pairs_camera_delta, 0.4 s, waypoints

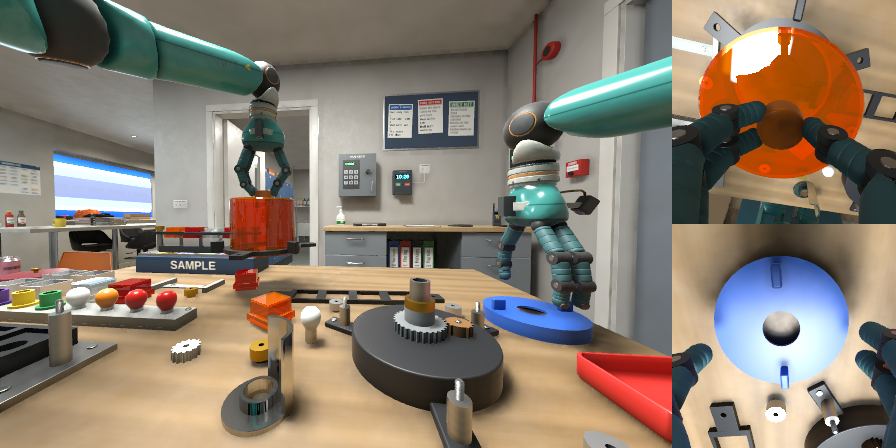R 303 89 347, 2 100 3, -9 3 -100, 109, tips 0 -63 146, 12 63 147, -12 63 147. L -158 -76 494, 0 100 3, 100 0 6, 25, tips 0 21 145, 12 -21 146, -12 -23 147. Base. Camera 163, 0 -100 -3

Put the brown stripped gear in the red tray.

R: position x=-26 y=-10 z=-14 rotation rx=+0.1 ry=-0.2 rz=+0.0 grip=-24 thumb thumb_x=+0 thumb_y=+9 thumb_z=+0 index index_x=+0 index_y=-17 index_z=+0 middle middle_x=+0 middle_y=-17 middle_z=+0 | L: position x=+0 y=-1 z=-1 rotation rx=-0.4 ry=+0.0 rz=+0.0 grip=-14 thumb thumb_x=+0 thumb_y=-20 thumb_z=-8 index index_x=+0 index_y=+15 index_z=-5 middle middle_x=+0 middle_y=+16 middle_z=-5 | base forward=-1 left=+0 turn_left=+0.0
